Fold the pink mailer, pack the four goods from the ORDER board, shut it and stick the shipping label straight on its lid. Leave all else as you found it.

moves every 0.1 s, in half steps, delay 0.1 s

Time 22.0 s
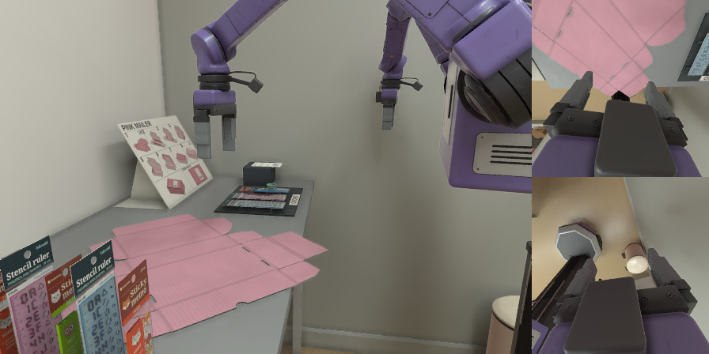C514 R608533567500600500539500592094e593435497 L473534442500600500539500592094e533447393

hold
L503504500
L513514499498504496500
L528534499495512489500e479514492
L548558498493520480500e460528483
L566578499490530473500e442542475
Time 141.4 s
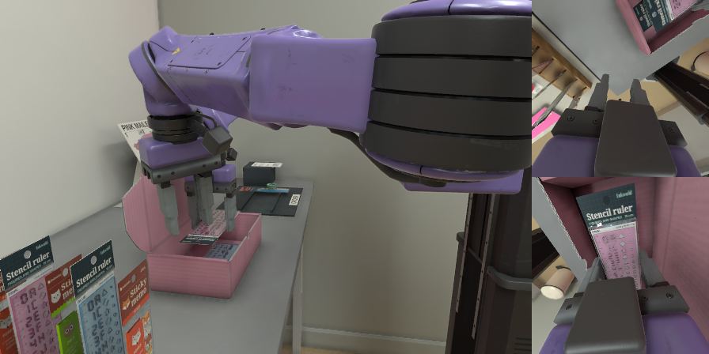C514 R471570428501600501402501521064e511495498 L471548373504599514584489553040e524501303

R497502500
hold
hold
hold
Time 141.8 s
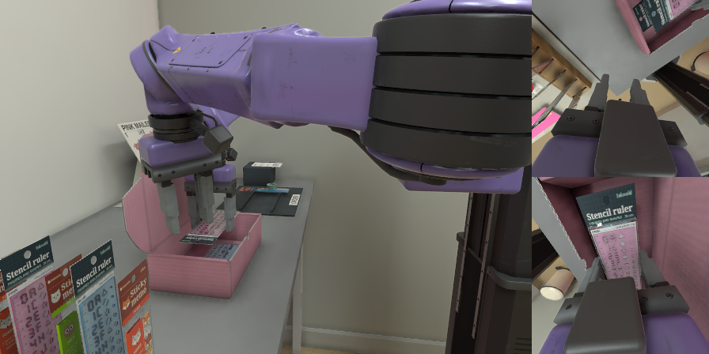C514 R471571428500600500402500522064e511495498 L471548374504599514584489553040e524501303

hold
hold
R500500503
hold
hold
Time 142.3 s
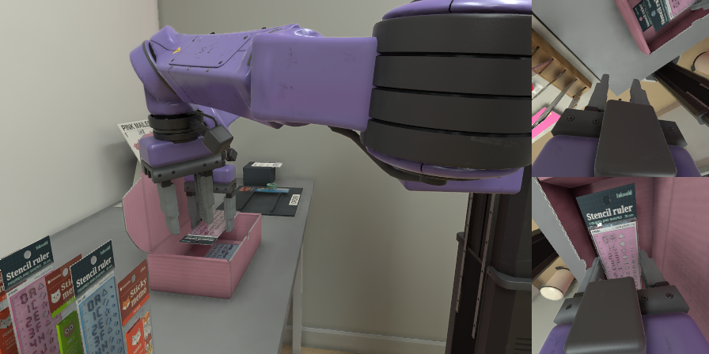C514 R470571428500600500402500522064e511495498 L471548374504599514584489553040e524501303

R500498500
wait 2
R500500500
R500522500
R500558500
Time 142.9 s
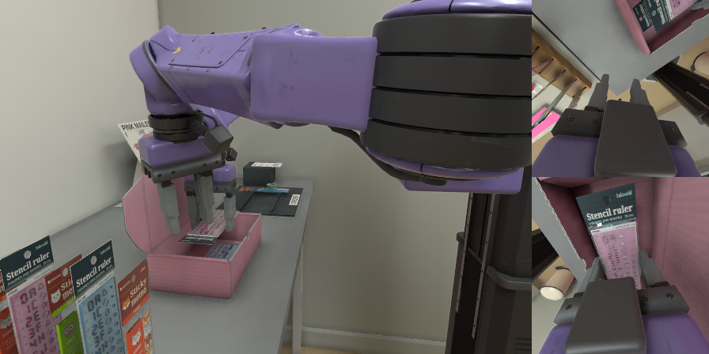C514 R470571428500600500402500522064e511495498 L471548374504599514584489553040e524501303

R500586500e500552493
R500588500
R502572501
R502552501
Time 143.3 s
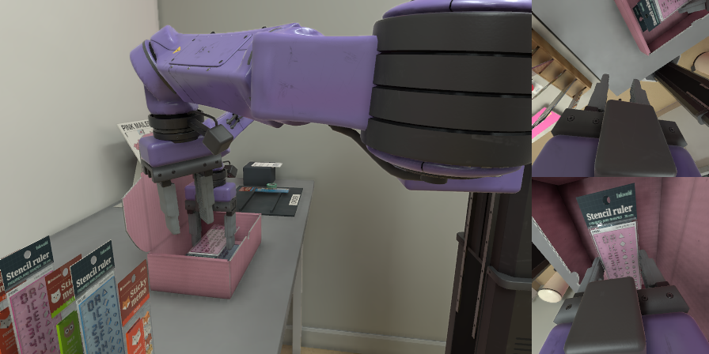C514 R470582428501600500402500522064e511502497 L471548374504599514584489553040e524501303

R502532501
hold
hold
hold
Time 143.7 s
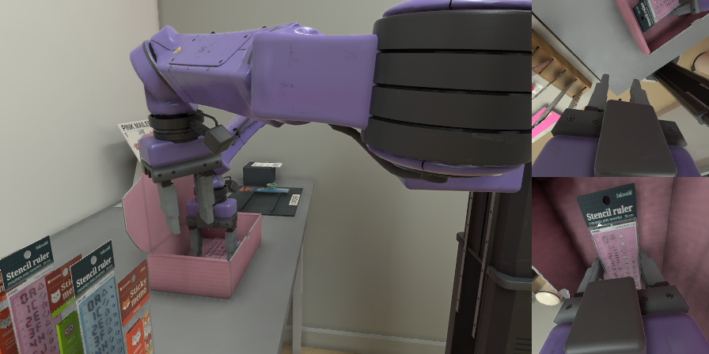C514 R470589428500600500402500522064e511505495 L471548374504599514584490553040e524501303

R500502500500500500512
hold
hold
hold
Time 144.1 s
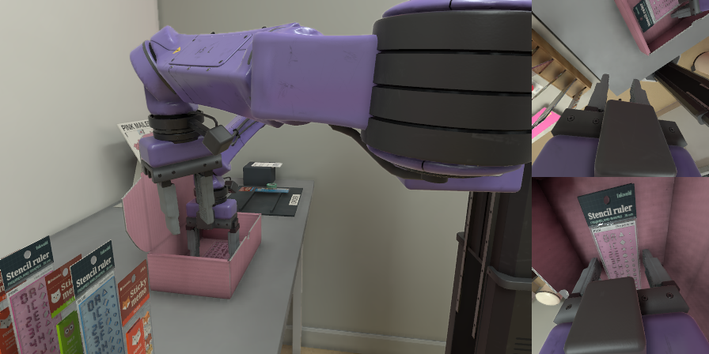C514 R470589428500600500402500521076e511505495 L471548374504599514584489553040e524501303

R500474500
R500430500e499464512
R505392511500506500500e502440531
R513376527500514500500e511428550
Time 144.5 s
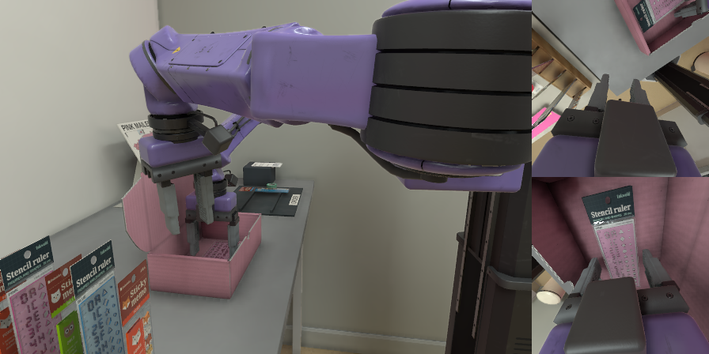C514 R470580428500600500402500522076e511500497 L471548374504599514584489553040e524500303

R527398557500528500497
R541434590500544500500
R553468613501558498500e545454608
R561488627500564497500
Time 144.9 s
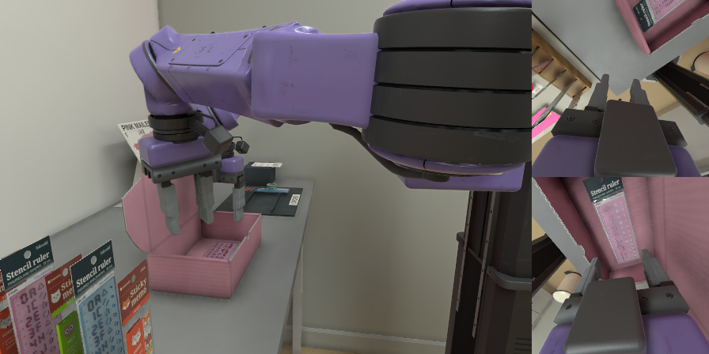C514 R476566441499600500410499543073e516489512 L471548373504599514584489553040e524500303

R563496631500566497500
R563498631500566497500e578474610
R557498631501566498497e584484602
R552498632501562498500e594494599
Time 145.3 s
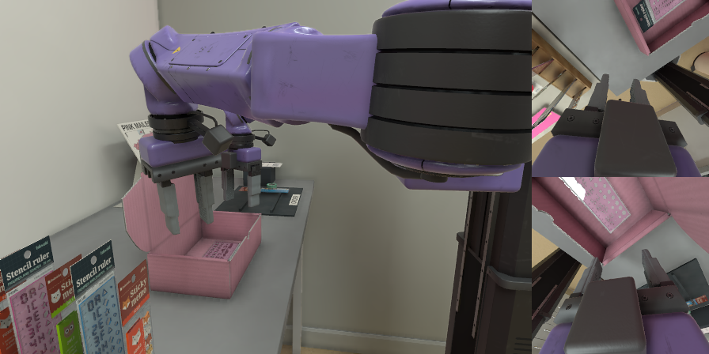C514 R486565463499600499433500574070e528484531 L471548374504599514584489553040e524501303

R544500636501556498500e600500591
R533500641501548498500e604506581
R525500642501544498500e607514574
R520500641501542498500
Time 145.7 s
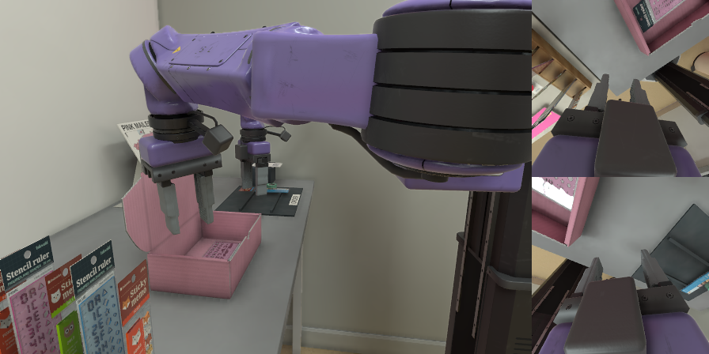C514 R492565486499600499458500591070e546485546 L471548374504599514584489553040e524501303

R519498643501540498497
R519500643501540498500
R519498643501540498500
R518500645501540498500
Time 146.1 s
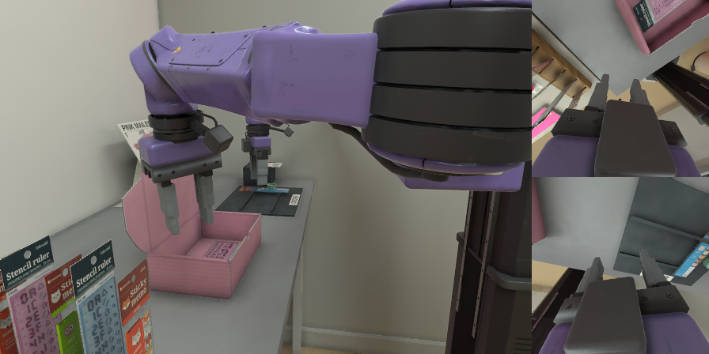C514 R495564510499600499480500598067e563489555 L471548374504599514584489553040e524500303

R518500645501540498500
R516500643501540498500
R516502643501538498500
R517506642501538498500
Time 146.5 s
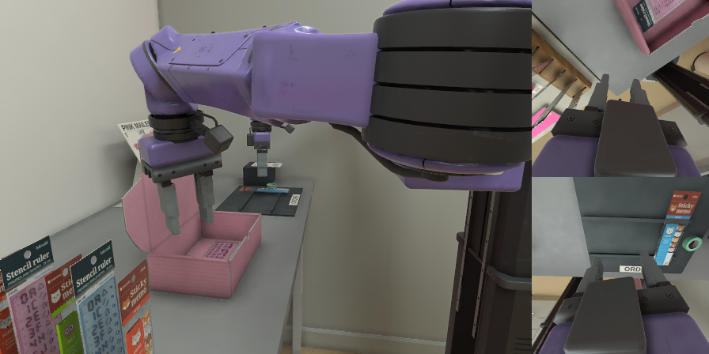C514 R497564531500600499501501600067e574492557 L471548374504599514584489553040e524500303

R514524637501532498500
R508550628503522500500
R503558601503512500500
R501544560
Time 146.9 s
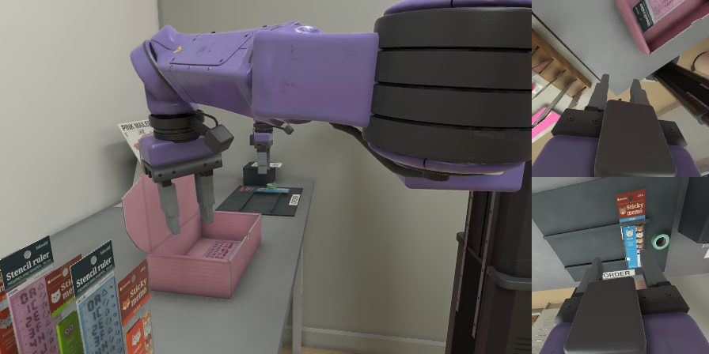C514 R498570556500600499518501598067e580496558 L471548374504599514584490553040e524500303

R498520526502502501500
hold
hold
hold
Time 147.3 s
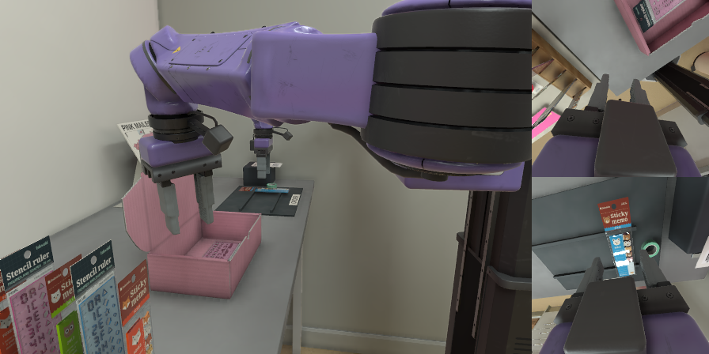C514 R498573559500600500519500598067e579496558 L471548374504599514584489553040e524500303

R500500500
hold
hold
R500500497
hold
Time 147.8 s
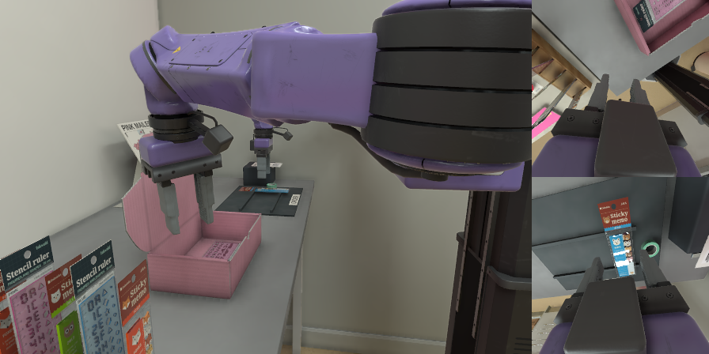C514 R498573559500600500519500598067e579496558 L471548374504599514584489553040e524500303

R501500498
hold
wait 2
R498528503500500500497e489504502
R497556508500502500500e477506501
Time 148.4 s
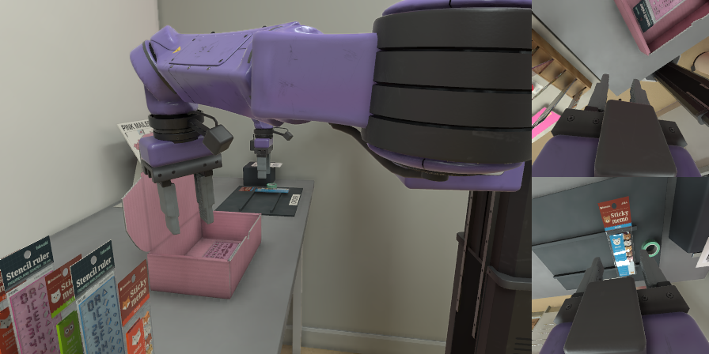C514 R498573559500600500519500598067e579496558 L471548374504599514584490553040e524500303

R497574508e470508500
R498568506e474506498
R499552502500500500500e478504499
R500534500e486504499
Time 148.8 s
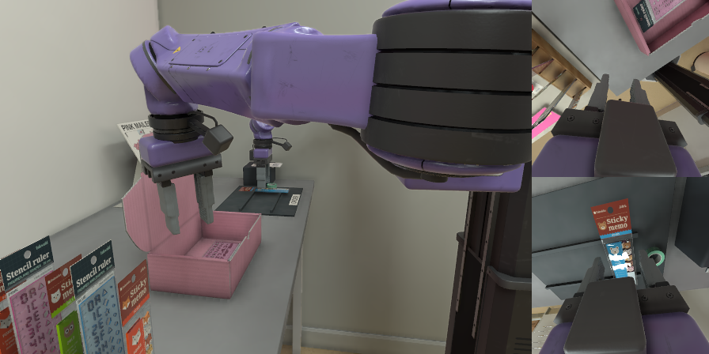C514 R498584560500600500520500598064e575497557 L471548374504599514584490553040e524501303

R501518498
hold
R500502500
R500500500500500500497
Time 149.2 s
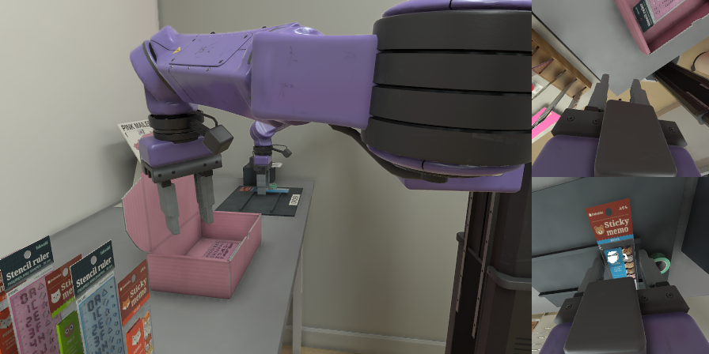C514 R498588560500600500520500598064e574497557 L471548374504599514584489553040e524501303

hold
R500500500500500500497
hold
R500500500500500500497
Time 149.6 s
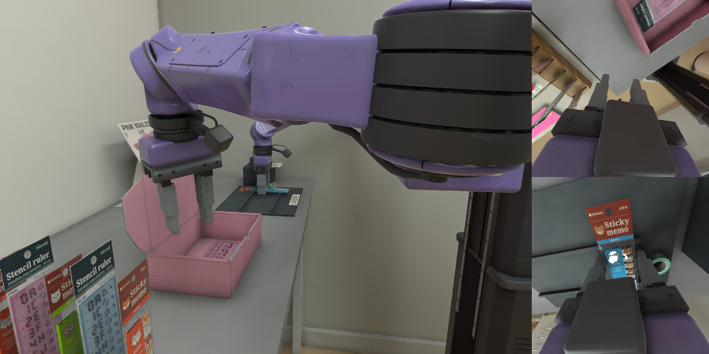C514 R498588560500600500520500598058e574497557 L471548374504599514584489553040e524501303

hold
R500500500500500500497
hold
R500500500500500500497
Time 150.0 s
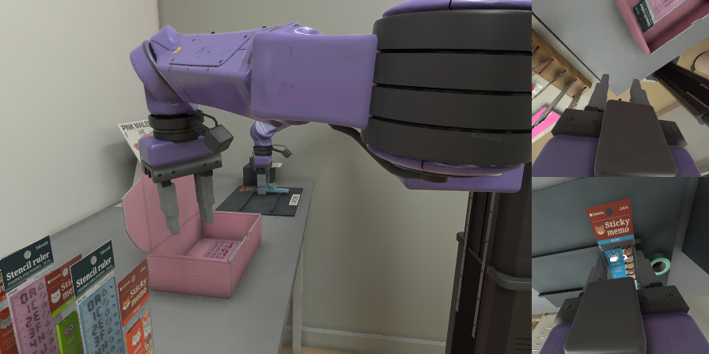C514 R498588560500600500520500598053e574497557 L471548374504599514584489553040e524501303

hold
R500500500500500500497
hold
hold
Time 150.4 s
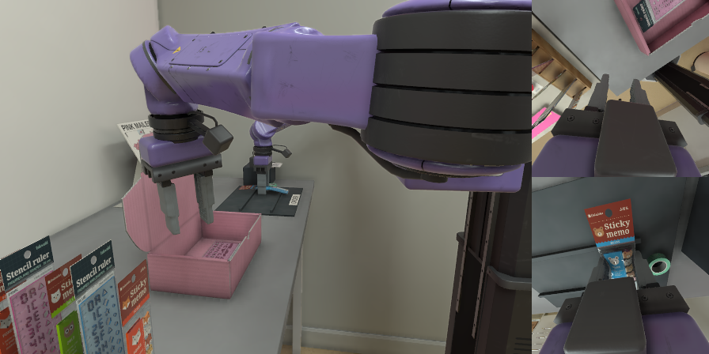C514 R498588560500600500520500598047e574497557 L471548374504599514584489553040e524501303

hold
R502466491500498500500
R502436477500492500500
R501420444500482500500
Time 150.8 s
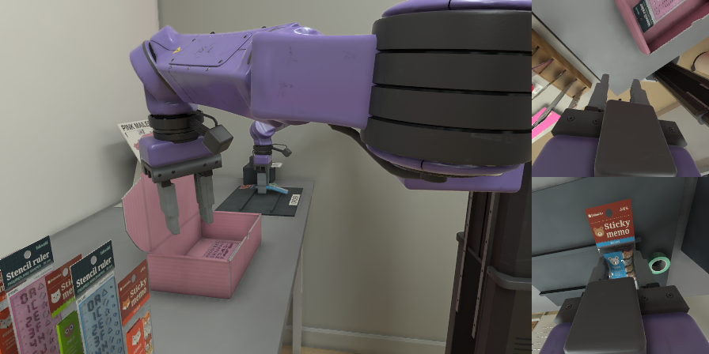C514 R498584559500600500518500598047e576497557 L471548374504599514584489553040e524501303

R505430412500472500500
R504442386500464500500
R504452376500460500500
R500462371498460499500
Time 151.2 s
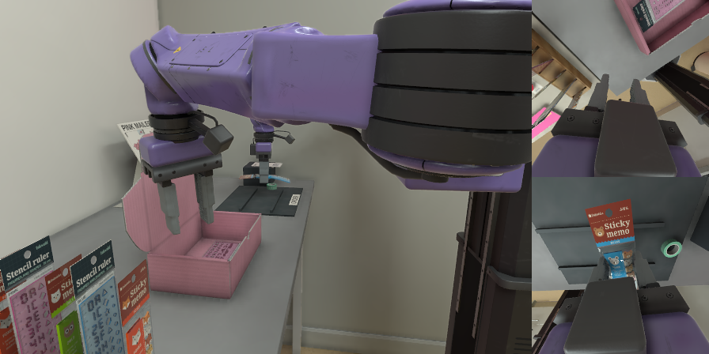C514 R499573542500600500500500600047e578496558 L471548374504599514584489553040e524501303

R498470367498460499500
R494480366498462499500
R489486366498464499500e428476487
R487490366500466500500e415476480
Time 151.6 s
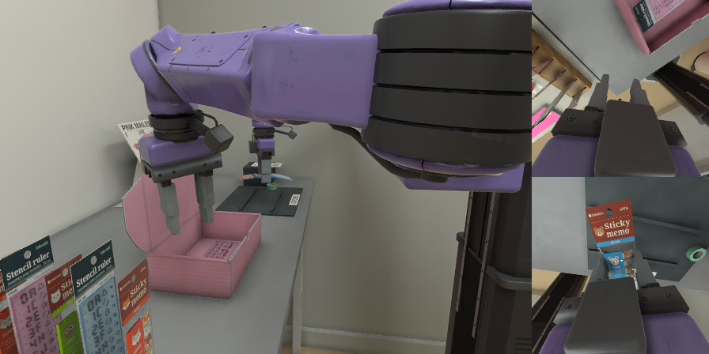C514 R498568519500600500477500597047e570491556 L471548374504599514584490553040e524501303

R485492365500466500500
R485494365500466500500
R485494365498466499500
R485492365498466499500e401478449
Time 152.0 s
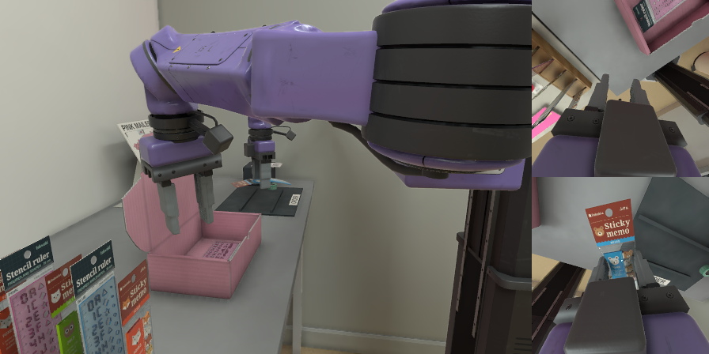C514 R495567496500600501458499591047e553486551 L471548374504599514584490553040e524500303

R484492367497464500500
R478492367497462500500
R471494367497458500500
R459496370499452502500e403496412
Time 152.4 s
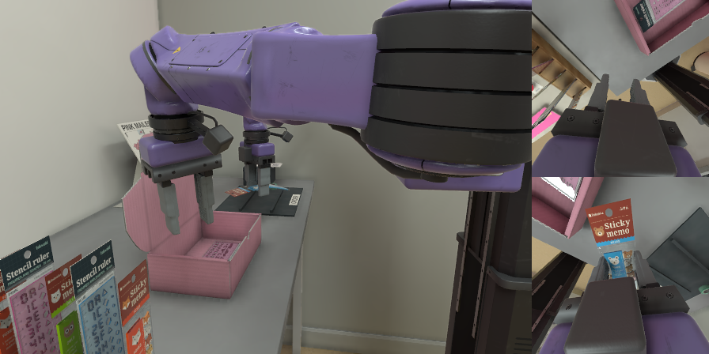C514 R492566474500600500439500579047e536483539 L471548374504599514584490553040e524500303

R452498373499446502500e410510407
R444498374499440502500e416520401
R441500377497438500500e424524397
R438500378497438500500e432530393
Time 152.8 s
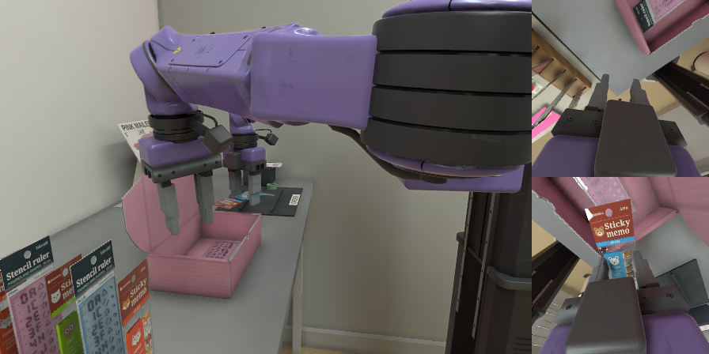C514 R484565452500600501416500555047e522485522 L471548374504599514584490553040e524501303

R437506379497442500500e442534390
R434520384499450502500e450544386
R438534395499462502500e460548389
R456530428499476502500
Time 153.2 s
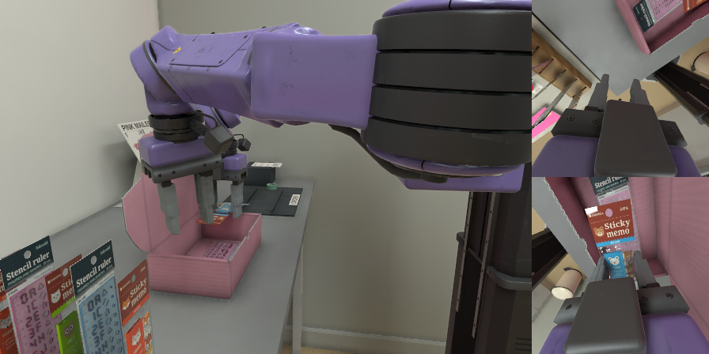C514 R475567435501600501404501529047e514489508 L471548374504599514584490553040e524501303

R474518464
hold
R497500500
hold
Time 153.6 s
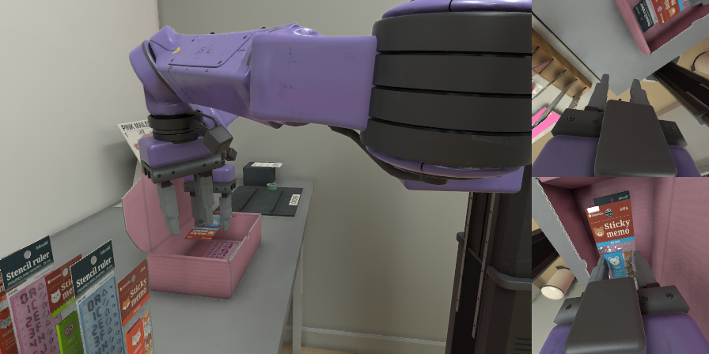C514 R470570428501600500402501522047e511494497 L471548374504599514584489553040e524501303

hold
R497536500
R499570502
R502588501e498548489
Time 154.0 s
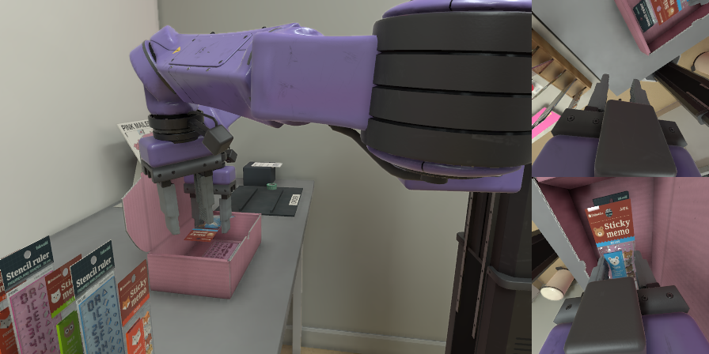C514 R470575428500600500402500522047e511496497 L471548373504599514584489553040e524501303

R502580501e500548493
R500560500e500538490
R500542500e500526493
R500522500e501516498
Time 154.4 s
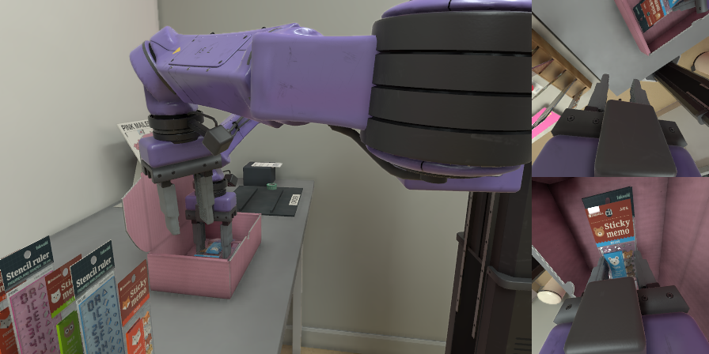C514 R470587428501600500402501522047e511503495 L471548374504599514584490553040e524500303

Re500508500
hold
hold
hold
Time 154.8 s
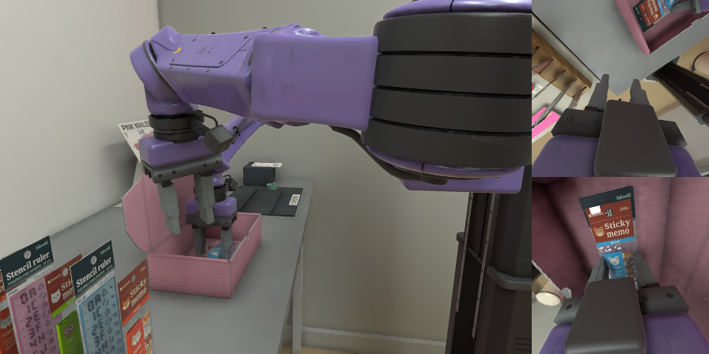C514 R470588428500600500402500522047e511504495 L471548374504599514584489553040e524501303

R502502501500500500518
hold
hold
hold
R499494502
